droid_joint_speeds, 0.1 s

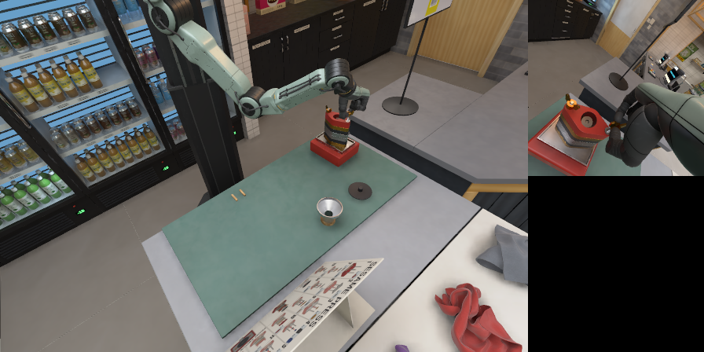R joints -50 37 86 36 -100 -51, 381 559 1075, -2 4 -100, -41 91 4, 5, tips 22 37 129, 26 68 131, 8 54 76, -13 51 67. Torso joints 738. Base. Camera 1157 55 1685, -68 12 -72, 27 96 -10

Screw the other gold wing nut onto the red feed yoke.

[0.00, -0.04, 0.00, 0.01, 0.07, -0.04, 1.00, 0.000, 0.000, 0.000, 0.000, 0.000, 0.000, 0.000, 0.000, 0.000, 0.000, 0.000, 0.000, 0.000, 0.000, 0.000, 0.00]
